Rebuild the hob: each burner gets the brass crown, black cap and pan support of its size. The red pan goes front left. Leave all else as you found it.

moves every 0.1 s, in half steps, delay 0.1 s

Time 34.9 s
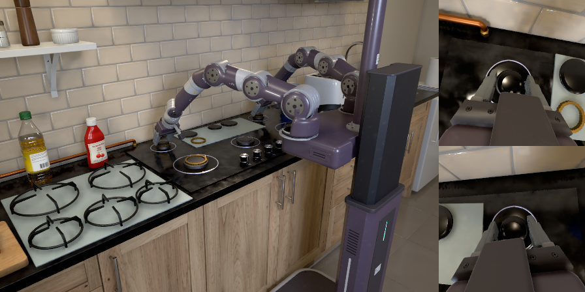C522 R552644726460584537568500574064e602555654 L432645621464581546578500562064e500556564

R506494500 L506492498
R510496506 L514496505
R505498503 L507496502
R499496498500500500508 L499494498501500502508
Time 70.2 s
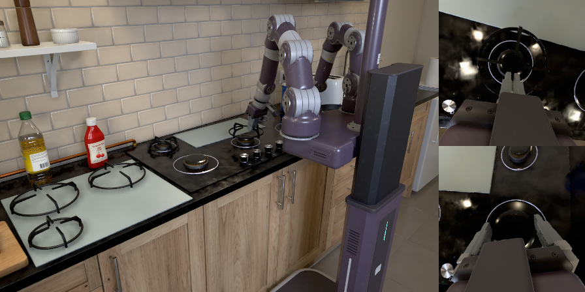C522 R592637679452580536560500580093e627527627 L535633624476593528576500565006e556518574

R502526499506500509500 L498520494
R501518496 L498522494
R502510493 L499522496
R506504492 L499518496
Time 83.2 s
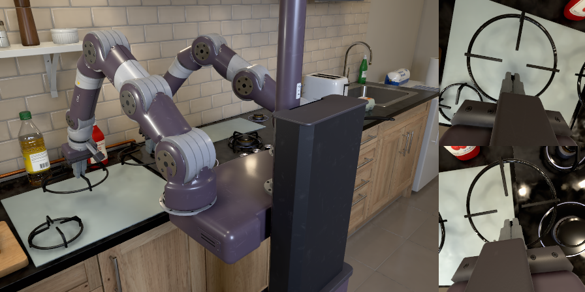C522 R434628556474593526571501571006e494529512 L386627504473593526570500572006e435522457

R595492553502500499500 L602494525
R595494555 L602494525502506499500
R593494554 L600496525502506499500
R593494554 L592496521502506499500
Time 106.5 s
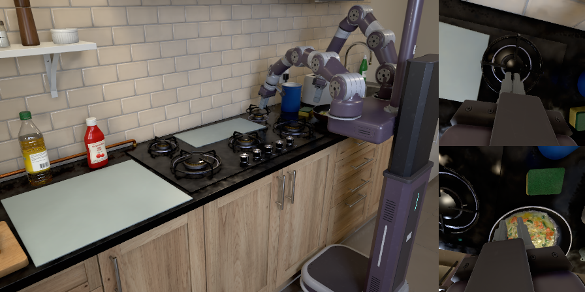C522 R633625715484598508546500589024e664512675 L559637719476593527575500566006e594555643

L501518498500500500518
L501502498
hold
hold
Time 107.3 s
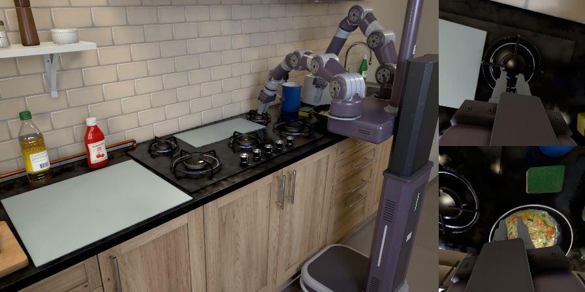C522 R634625714485599508548500588024e664511675 L559640719476593528576500565024e594557643

R535496443496524493532 L524456489497528503526
R541496435494528491500 L531458485497534503500
R542496433492528492500 L535464484497538503500
R539496436494526491500 L539470483497538503500
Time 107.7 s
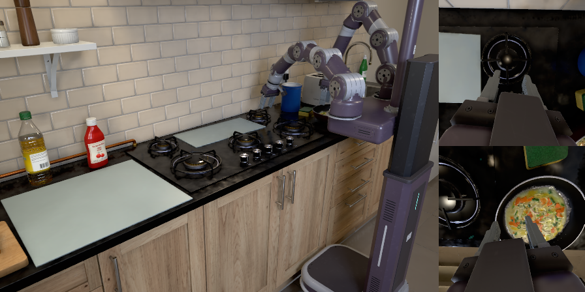C522 R642624702491599506563501577056e666508669 L564632716480593531588503547050e596547641

R533496446494524491500 L543474482497536503500
R525496460494516493500 L544482480497536503500
R516498475497510497500 L543488482497538505500
R507498488 L539492483504534507500
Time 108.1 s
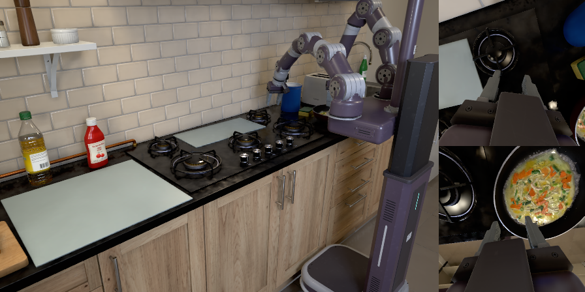C522 R649624691497600503575500567056e669504664 L574627713487593534598507520050e599538637

R501498496 L536494486511530511500
L534494489514530515500
L534494489517530516500
L534496489519526516500
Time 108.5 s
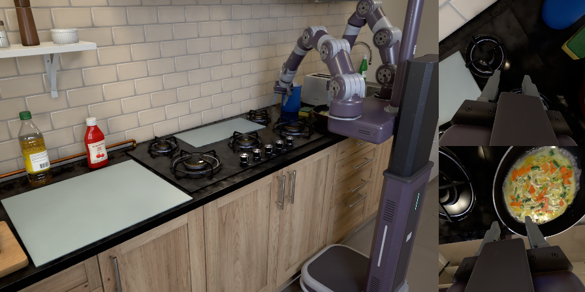C522 R649624691497600503575500566056e669504664 L582626711487589545599516496050e603532633

L534496489517526516500
L534494489517526518500
L534494489520526520500
L536496488518526520500
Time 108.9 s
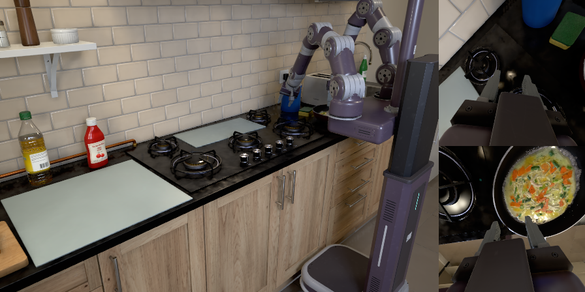C522 R649624691497600503575500566056e669504664 L589626709487579559593531480050e607528629

L536494488518524520500
L534494489520524522500
L534494489520524522500
L534494489518524522500
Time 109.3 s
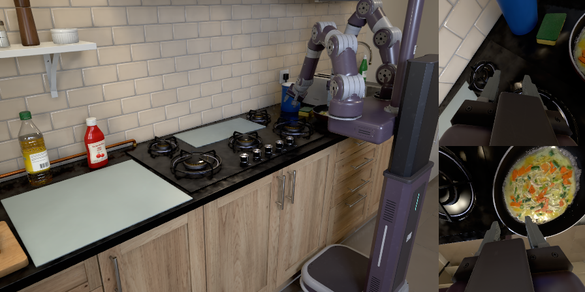C522 R649624691497600503575500566056e669504664 L597625707487567573581549469050e610527627

L536494488518522522500
L536494486520524520500
L536494486519526518500
L534494489521526517500
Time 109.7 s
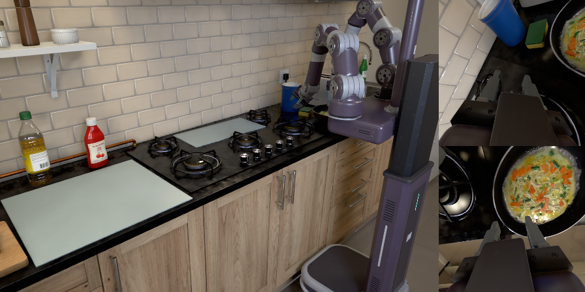C522 R649624691497600503575500566056e669504664 L605624704492554584565566463050e613529626

L534494489521526517500
L534494487521526517500
L536494486521526517500
L536494486521526517500
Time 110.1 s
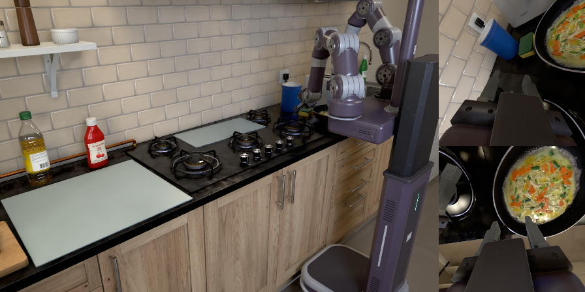C522 R649624691497600503575500566056e669504664 L613623702503540592548580464050e613533627

L534494487523524517500
L534494487524524519500
L534494487524524519500
L531494485523522517500
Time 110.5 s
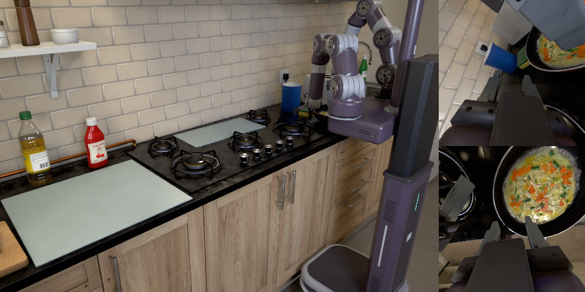C522 R649624691497600503575500566056e669504664 L620621700516525595529591471050e613539628

L527494486520518513500
L520496490515512510500
L512498493510508508500
L507496496
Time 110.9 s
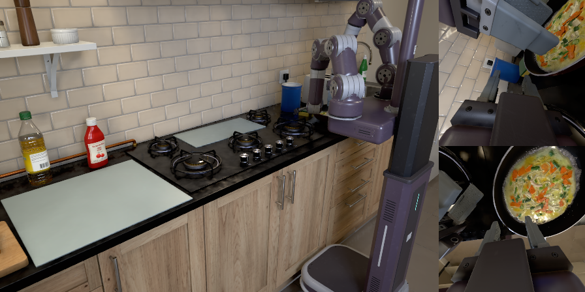C522 R649624691497600503575500566056e669504664 L626621698525514596517597481050e612545630

hold
L499498498
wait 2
B494498500
B483494500
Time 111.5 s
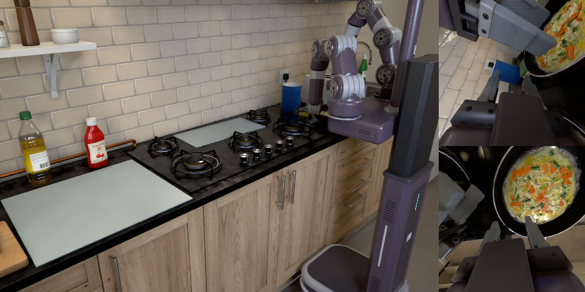C522 R649624691497600503575500566056e669504664 L626621698526514596516597482050e612545630

R505498495500500500500 B470490500
B460487500
B452485500
B445482500
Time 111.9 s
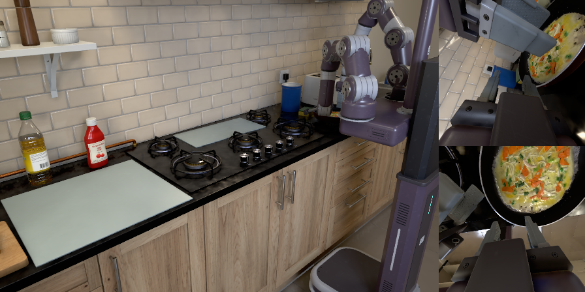C522 R662624683498600503575500566056e680504657 L639621690526513596516597482050e623545623

B441481500
R500498500 B441481500
B444481500
B447482500
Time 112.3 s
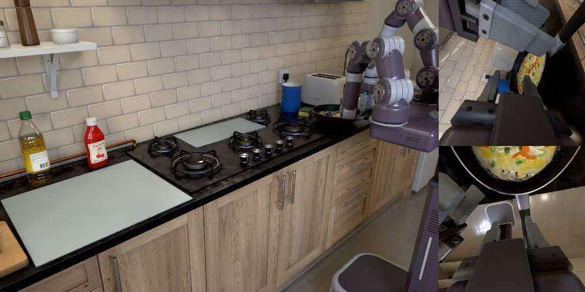C522 R686624669497600503575500566056e702504644 L663621676526513596516597482050e646545610

B454485500
B462488499
B472491499
B484495500
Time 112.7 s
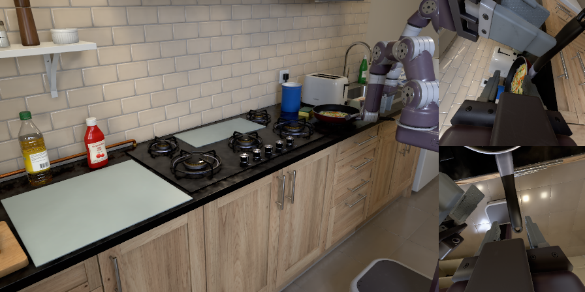C522 R704624659497600503575500566056e721504633 L681620665526513596516597482050e665545599

hold
hold
hold
hold
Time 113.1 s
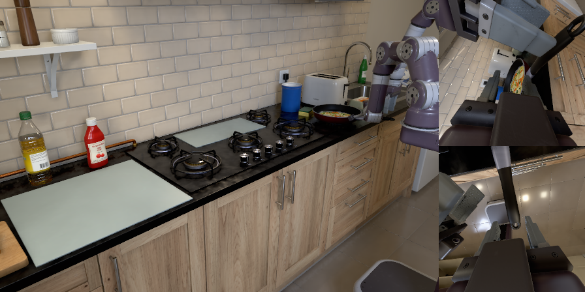C522 R705624658498600503575500566056e725504631 L682621665526514596516597482050e669545597

hold
hold
hold
hold
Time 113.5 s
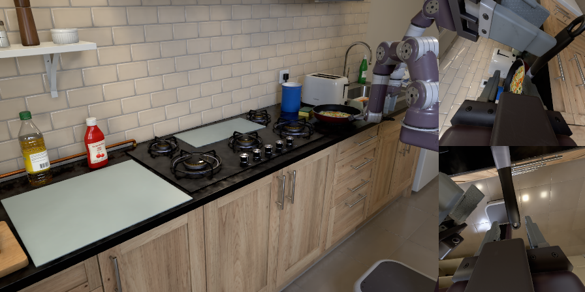C522 R706624657497600503575500566056e725504631 L683621664526514596516597482050e669545597

hold
hold
hold
hold
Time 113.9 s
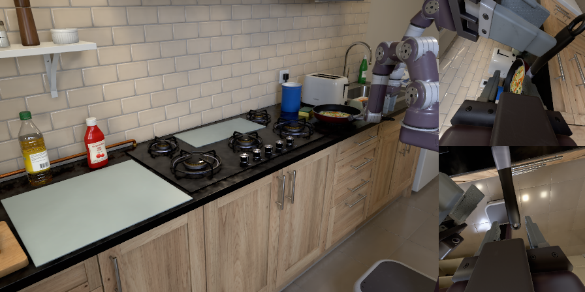C522 R705624658498600503575500566056e725504631 L683621665526514596516597482050e669545597

hold
R503506497 L501510498
R505514497 L506524498
R505516497 L510548499
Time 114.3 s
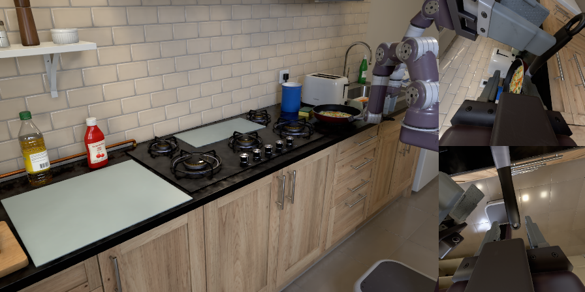C522 R706625657498600503575500566056e725505631 L683623664526514596516597482050e669546597

R505518497 L514566505
R506524498 L520564528
R505526497 L524554552
R503524497 L525536564
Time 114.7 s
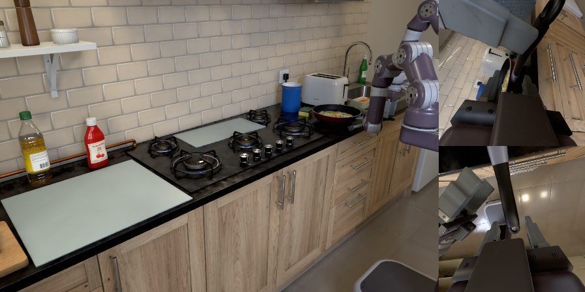C522 R707630657498600503575500566056e723507635 L687636670526513596516597482050e671559602

R501522498 L521518563
R501518496 L514506546
R501514496 L510500528
L503498512
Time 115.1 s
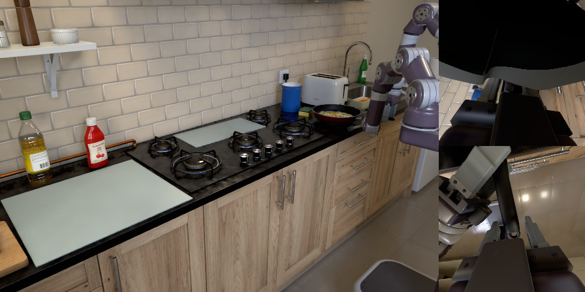C522 R708635657498600503575500566056e721511638 L691640682526513596516597482050e675567606

R499500498
hold
R499498498500500500460 L499498498500500500460
R499498498500500500460 L499498498500500500460
R499498498500500500460 L499498498500500500462
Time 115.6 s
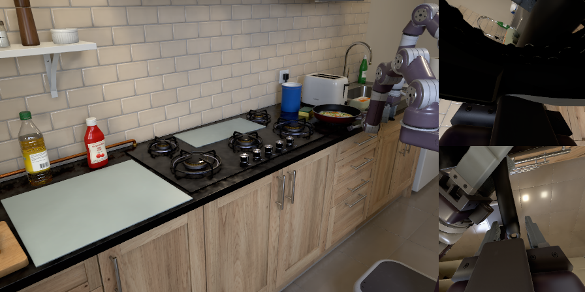C522 R708636657497600503575500566044e720512639 L691640683526514596516597482038e676567606

R499498498500500500490
R499496498500500500490 L501500496
R499492498502500499490 L501494496
R499486498 L501484496
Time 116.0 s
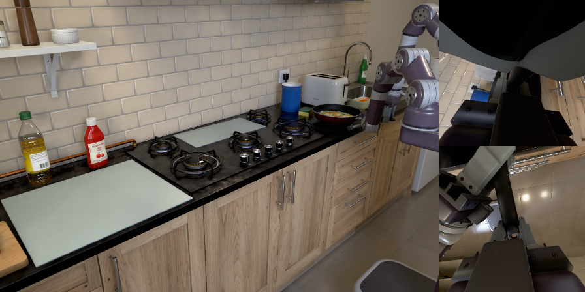C522 R708636657498600502575500566031e720512639 L691640683526514595517597481022e676566606

R499470498 L500466494
R499454498 L501450496
R501450496 L501440496
R501454496 L501436498
